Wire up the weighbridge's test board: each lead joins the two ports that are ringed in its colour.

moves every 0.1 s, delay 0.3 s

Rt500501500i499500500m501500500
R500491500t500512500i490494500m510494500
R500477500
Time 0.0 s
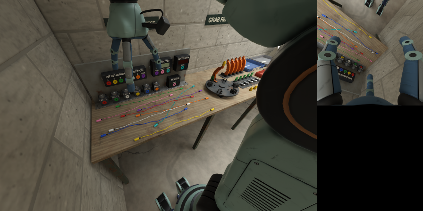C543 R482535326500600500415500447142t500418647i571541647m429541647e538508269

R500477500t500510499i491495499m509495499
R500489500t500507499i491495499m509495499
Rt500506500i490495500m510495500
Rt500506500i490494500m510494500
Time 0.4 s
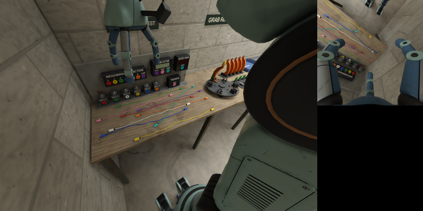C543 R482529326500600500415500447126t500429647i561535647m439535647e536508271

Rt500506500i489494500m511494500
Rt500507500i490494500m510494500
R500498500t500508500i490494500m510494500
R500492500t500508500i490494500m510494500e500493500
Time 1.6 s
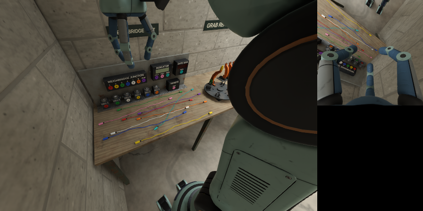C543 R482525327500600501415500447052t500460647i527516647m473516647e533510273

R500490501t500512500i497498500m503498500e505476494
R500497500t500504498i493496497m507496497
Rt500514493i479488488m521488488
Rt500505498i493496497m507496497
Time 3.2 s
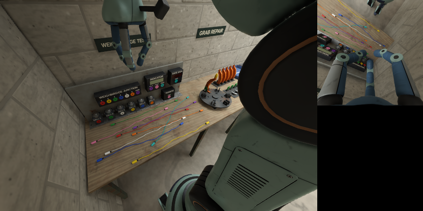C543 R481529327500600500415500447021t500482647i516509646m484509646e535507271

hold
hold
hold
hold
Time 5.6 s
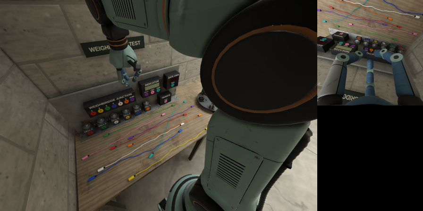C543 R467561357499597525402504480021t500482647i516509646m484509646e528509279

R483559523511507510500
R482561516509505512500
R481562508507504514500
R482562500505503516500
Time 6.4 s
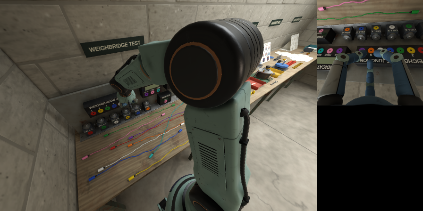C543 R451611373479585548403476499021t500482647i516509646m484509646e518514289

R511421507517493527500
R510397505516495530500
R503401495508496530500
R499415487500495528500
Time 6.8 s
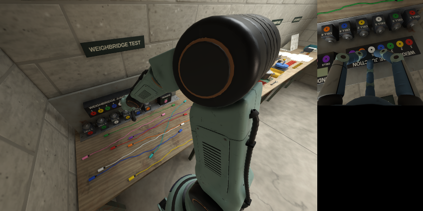C543 R449609370449567553417446489021t500482647i516509646m484509646e522512288

R497435480494493523500
R494459477488490518500
R486500483480488511500
R478540495474489503500
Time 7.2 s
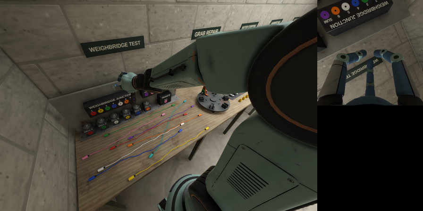C543 R449569367423536553447418479021t500482647i516509646m484509646e537507270

R476563502473490498500
R479568501475492496500
R484567497476493495500
R489565492477493495500
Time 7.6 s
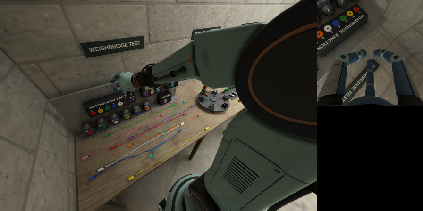C543 R442574361413539529459409501021t500482647i516509646m484509646e536507273

R492563490478494494500
R495559489479495494500
R497555486479495494500
R500550485480496494500
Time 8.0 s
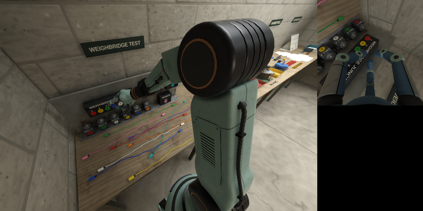C543 R436603357414552503451417527021t500482647i516509646m484509646e524514294

R502546485482496493500
R503541485484497494500
R503536485486497494500
R504531486487497495500
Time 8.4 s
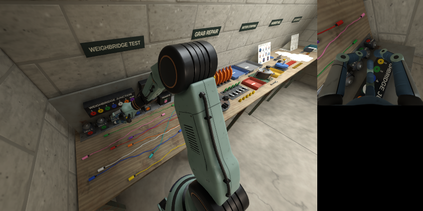C543 R436628350421557479440436548021t500482647i516509646m484509646e514527313

R504526488489498495500
R504522490491499496500
R503516492493499497500
R503512493495499498500
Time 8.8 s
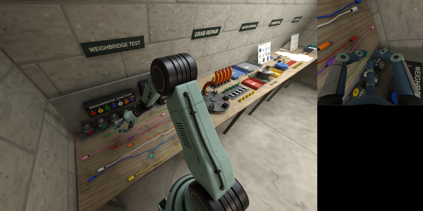C543 R438641344426558465434450556021t500482647i516509646m484509646e510534319

R502508496497499498500
R501504498
hold
hold
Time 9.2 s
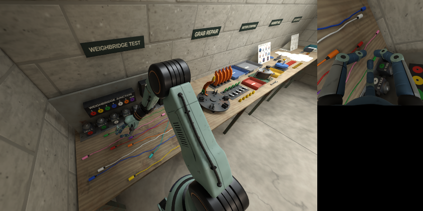C543 R439648340429557459431459560021t500482647i516509646m484509646e507539324

R493502503
R485505507
R478507512499500500500
R473508515
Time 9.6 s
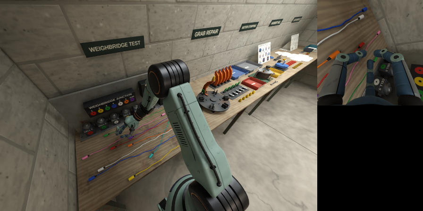C543 R439648340430558458431459560021t500482647i516509646m484509646e507539324

R468511518
R465514520
R470520522500501501500
R477524523
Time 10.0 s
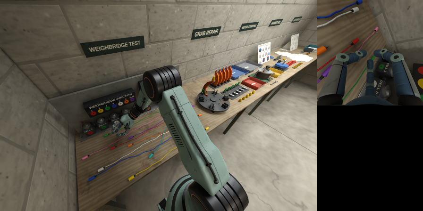C543 R427652347430557457431460560021t500482647i516509646m484509646e500548327

R484525522
R488522518
R491517514
R494513510
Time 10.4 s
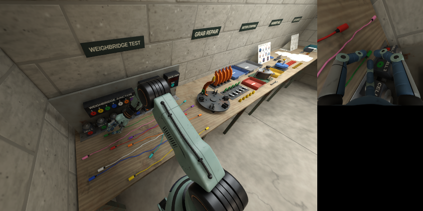C543 R417660355430557457431460560021t500482647i516509646m484509646e495559332

R497508506
hold
hold
hold
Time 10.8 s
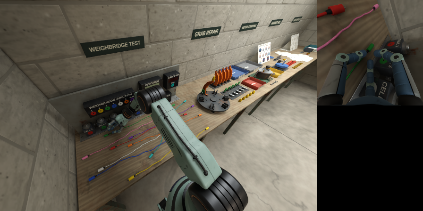C543 R413667360430557458431460560021t500482647i516509646m484509646e493570335

R495502497
R490504494
R487506492500501500500
R486508492
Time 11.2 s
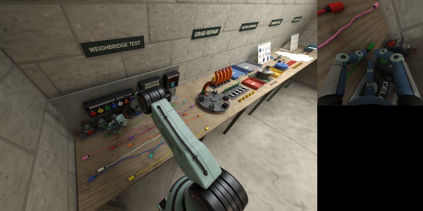C543 R413668360429557458431459560021t500482647i516509646m484509646e493571336

R489511494
R493512497
R497511498
R499509499
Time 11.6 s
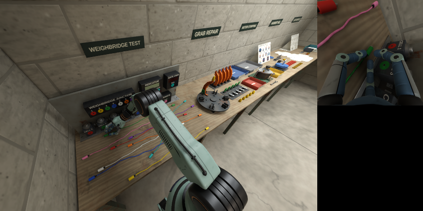C543 R407671357429557459432459561021t500482647i516509646m484509646e489574334

R499507499
Rt500497501
Rt500495502m498498501
hold
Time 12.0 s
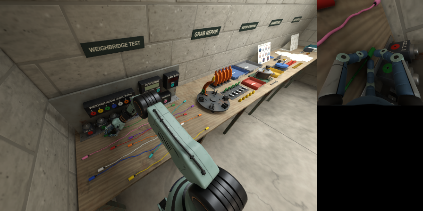C543 R406674357429557459432459561019t500485645i516509646m485511646e488576335

Rt500500502i496498500m501496501
Rt500501502m502496501
Rt500501502i496498500m503496500
Rt500502501i496497500m503496500
Rt500502501i496497500m503496500
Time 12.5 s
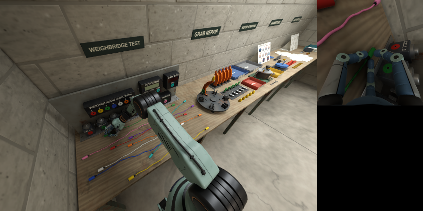C543 R406674357429557459432459561017t500485645i516509646m486510646e488576335

Rt500496501i496497500m498498500
Ri496498500
Rt500501500i497498498m503495498
R500503499500500500500m504496498
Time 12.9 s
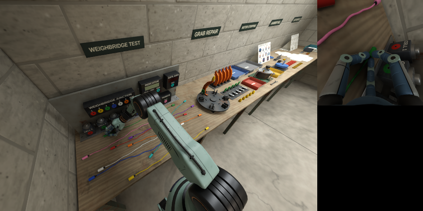C543 R406674357429557459432459561007t500490645i511506647m490508647e488576335

R501502500498500504500
R501499501496500508500i496498498
R501496501494500509500i497499498
R501493501494500509500
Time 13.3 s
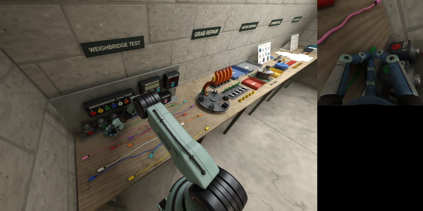C543 R406674357429557459432459561006t500490645i510505647m491508646e488576334

R501489500497500506500t500502499i499500500
R500486500499500503500t500503498i501500500
R500482500i501500501
R500482500t500502499i498499499m504496498
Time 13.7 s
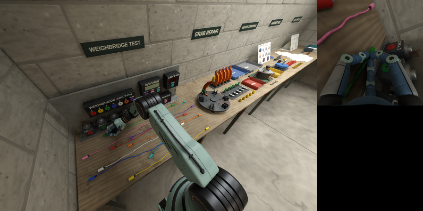C543 R407672357423544455437456564004t500489646i508504645m491507646e490581337

R501488499
hold
R500500500
hold
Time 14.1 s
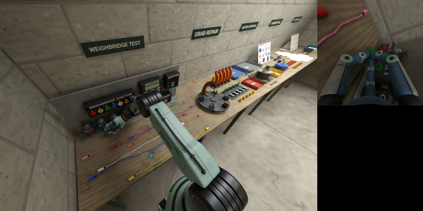C543 R407664357421542455439455565004t500489646i508504645m491507646e491575336

hold
hold
hold
R500499497500504500500
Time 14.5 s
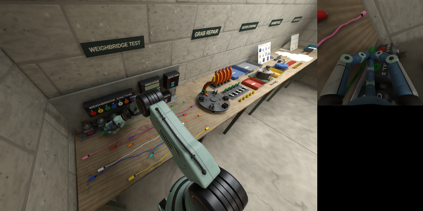C543 R407664357421542455439455565004t500489646i507504645m491507646e491575336

R502497494500508500500
R503495492500511500500
R503495490500512500500
R504495489500515500500
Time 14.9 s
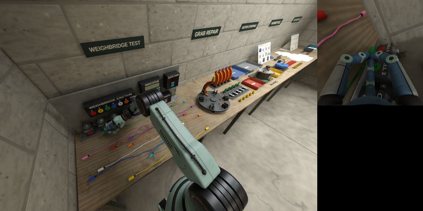C543 R407664356420542456440455566004t500489646i507504645m491507646e491574335

R504494488500517499500
R504493487500517499500
R504493487500518500500
R504493488500518500500
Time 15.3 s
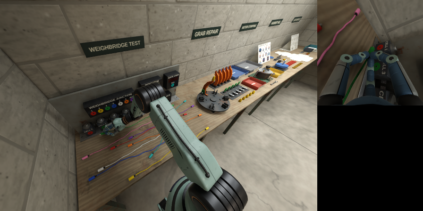C543 R408662353413542472454454576004t500489646i507504645m491507646e492563331

R503493488499519499500
R502493489499519499500
R502493490500518500500
R502494490500519500500
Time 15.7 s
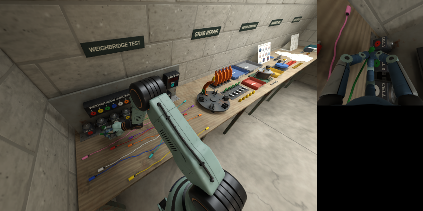C543 R410658348410543499478455587004t500489646i507504645m491507646e490550321

R502496491500519500500
R501498492500519500500
R500499493500519500500
R500501493500519500500t500503499
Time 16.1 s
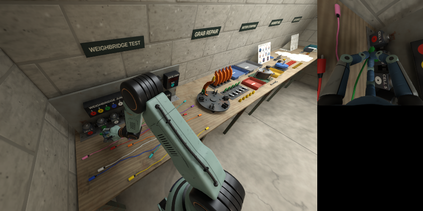C543 R410656344412543521499455589004t500489646i507504645m491507646e487546314

R501503493500519500500i498499499m504496497
R500505495500520500500t500504498i497499499m505495497
R500506496500520500500
R499507497500519500500
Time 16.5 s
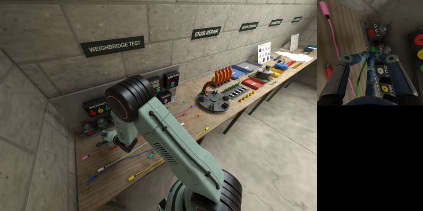C543 R411655342421543544524455586004t500489646i507504645m491507646e481544305

R498509498500518500500i498499499
R495511504499517500500t500503499
R492513510499515500500
R489514515500512500500
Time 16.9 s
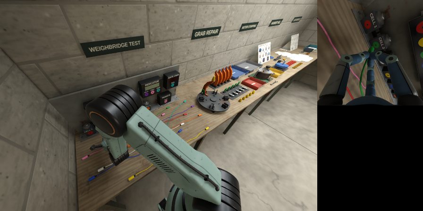C543 R412658341437543564547455576003t500489646i506504645m492507646e473546295

R488513518500508500500t500504498
R489511517500505500500t500503499i499500500m503496498
R492508513
R496503507500501500500
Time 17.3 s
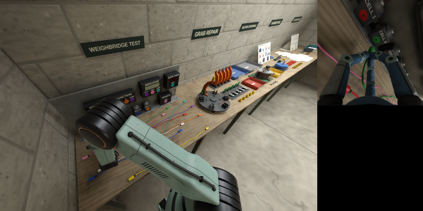C543 R409663345452544576562455564003t500489646i506503645m492507646e467553292

Rm504496498
R500500500
hold
hold
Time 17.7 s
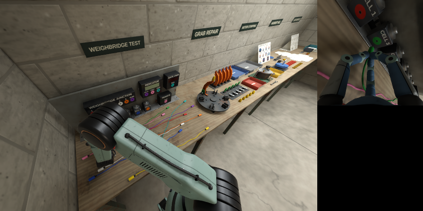C543 R406667350456544579565455561003t500489647i506504645m492507646e465558294

hold
R498500503501501501500
R496499507502503501500
R494499510502504501500
R493499511502504501500
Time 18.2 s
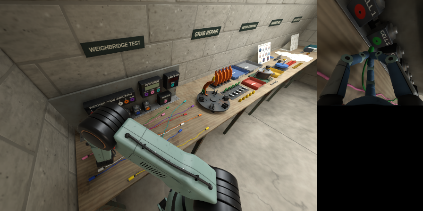C543 R405667351457543579566455561003t500489647i506504645m492507647e465559294

R494500510
R495500509
R495499508
R496499507
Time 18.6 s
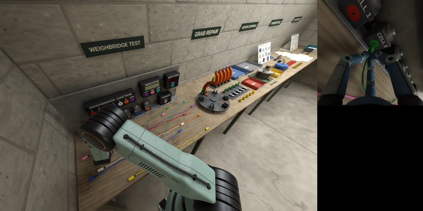C543 R403666355460541582569454556003t500489647i506504645m492507647e464561294

R498500504
R499500502
hold
Rt500504498i498499499m505496497
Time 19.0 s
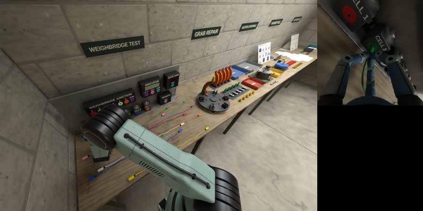C543 R401666358460541582569454556003t500489646i506504645m492507647e463563296

R499501502501500501500t500505498i496498498m507494496
R499501503507497504500t500506497i495497497m508494495
R498502504513495506500i497498498m507494496
R498503505516493508500
R497502506515493509500i497498499
R495502508509495506500i496498498m509493495
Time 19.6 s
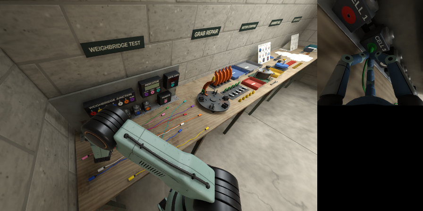C543 R401666359457534583569453555002t500490646i505503644m491506647e462567297

R493500510
R492500512
R491499513501500501500
R491499513
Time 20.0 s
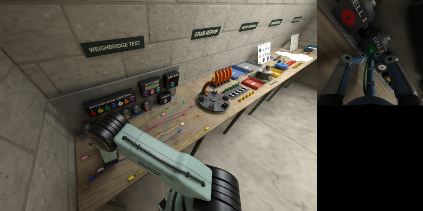C543 R400667360448517584569451553001t500491645i504502644m490507647e460574300

R492499512i499500500m509494496
R494499508
R497499505
R498499502
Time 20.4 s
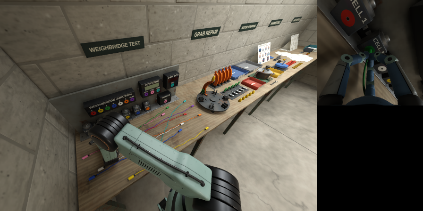C542 R400667361448517584569450552001t500490646i503502643m490506646e460574301

R500499500
R501499498
R501500497i498498499
R501500498t500507497i497498498m510494494
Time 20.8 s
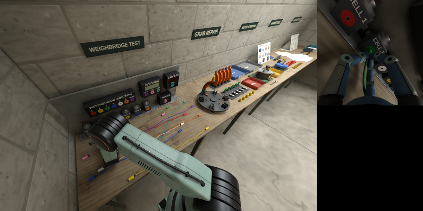C543 R400667360448516584569451552001t500490646i503502644m490506647e460574300

hold
hold
Rt500505498i499499499m509494495
Rt500500499i505502501m503497497
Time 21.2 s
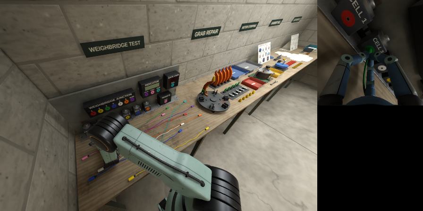C543 R401667359448516584570451552001t500490646i503502644m490507647e460574299

Rt500494500i511505503m496501499
Rt500492500i512506503m494503499
Rt500492501i509505502m493503500
Rt500496500m495502500
Rt500499500m498501500
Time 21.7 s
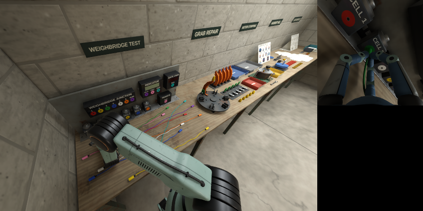C543 R401667359448515584570451552012t500485646i511506646m488507646e460574299

hold
R502496498
R504490494
R507483489
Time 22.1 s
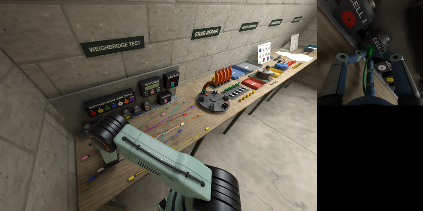C543 R401667359448515584570451552021t500481647i516509647m484509646e460574299

R512478484
R522476485499501500500
R536479490498503499500
R547482497498505498500
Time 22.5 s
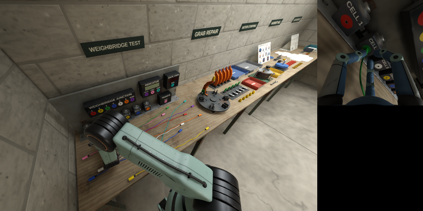C543 R403661355448516584569451553021t500481647i516509647m484509646e461570297

R552486503497507498500
R554489508496509498500
R553491511496510498500
R554492514496511498500
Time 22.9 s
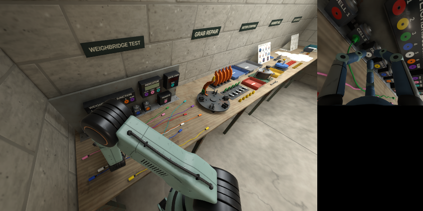C543 R420653352452519586571451551021t500481647i516509647m484509646e466557296

R552493517496513498500
R551495520495515498500
R548497523495516499500
R547498527494517499500
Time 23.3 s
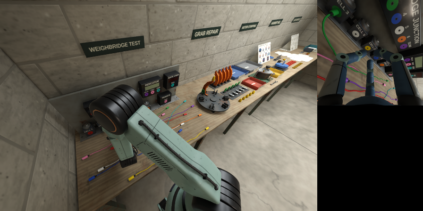C543 R446649358468527591577452541021t500481647i516509647m484509646e477545300

R547499529494518499500
R545500530494518499500
R544500531494517500500
R544501532494517500500
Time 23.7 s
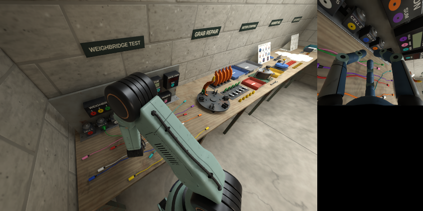C543 R465648368487534593584453528021t500481647i516509647m484509646e483541304

R545503533494517500500
R543505533495516501500
R542506533495515501500
R543507534495514502500
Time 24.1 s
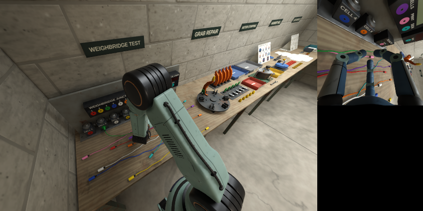C543 R485649381511542590589455510021t500481647i516509647m484509646e493538311

R542507534495514502500
R538511536495514502500
R531518538495513502500
R519523536496511502500
